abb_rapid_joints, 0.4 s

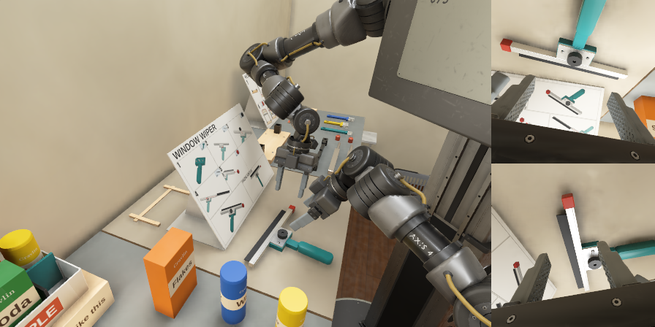R joints 48 52 -97 138 -62 -56 118, 269 -246 107, 19 16 -97, -66 75 0, 60. L joints 22 4 -76 112 -36 -82 69, 297 -122 124, 37 -42 -83, 75 66 0, 92. Torso joints 894. Base. Camera 630 346 594, -30 -81 -51, -94 34 2
T_ROB_R: MoveAbsJ [48.4,51.9,-97.1,138.1,-62.5,-55.6,118.1], vmax, fine, tool0;
T_ROB_R: g_MoveTo 60.1;
T_ROB_L: MoveAbsJ [22.4,4.4,-76.3,112.3,-35.8,-81.6,69.4], vmax, fine, tool0;
T_ROB_L: g_MoveTo 92.0;
Set_torso [893.8];
Set_base [0.0,0.0,0.0];

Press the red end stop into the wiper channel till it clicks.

Stop;
